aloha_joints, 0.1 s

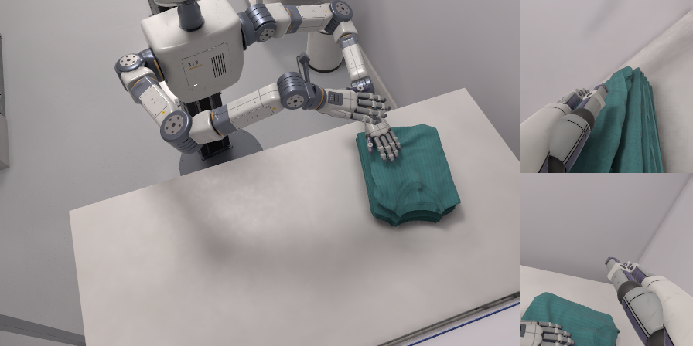R joints 100 -5 -69 67 86 -56 23, 545 263 383, -2 39 -92, 55 77 31, 30, tips 55 104 74, 27 144 97, 5 154 102, -18 145 97, -40 123 85. L joints -8 71 -4 107 47 -24 24, 555 425 52, 42 -6 -90, -89 14 -43, 29, tips 56 -104 75, 27 -143 97, 4 -153 102, -18 -145 98, -40 -123 86. Torso joints 639. Base. Camera 1057 -245 1333, -43 18 -89, 46 89 -4
[-0.144, 1.235, -0.071, 1.875, 0.820, -0.413, 0.412, 0.31, 0.056, -0.104, 0.075, 0.027, -0.143, 0.097, 0.004, -0.153, 0.102, -0.018, -0.145, 0.098, -0.040, -0.123, 0.086, 1.744, -0.082, -1.203, 1.164, 1.497, -0.977, 0.394, 0.31, 0.055, 0.104, 0.074, 0.027, 0.144, 0.097, 0.005, 0.154, 0.102, -0.018, 0.145, 0.097, -0.040, 0.123, 0.085, 0.639, 0.000, 0.000, 0.000]

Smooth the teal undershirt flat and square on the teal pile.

[-0.141, 1.222, -0.078, 1.870, 0.810, -0.411, 0.408, 0.31, 0.056, -0.104, 0.075, 0.027, -0.144, 0.096, 0.004, -0.152, 0.103, -0.018, -0.145, 0.098, -0.040, -0.123, 0.086, 1.744, -0.082, -1.203, 1.164, 1.496, -0.977, 0.394, 0.30, 0.056, 0.104, 0.074, 0.026, 0.143, 0.097, 0.005, 0.153, 0.102, -0.018, 0.145, 0.097, -0.040, 0.123, 0.085, 0.639, 0.000, 0.000, 0.000]
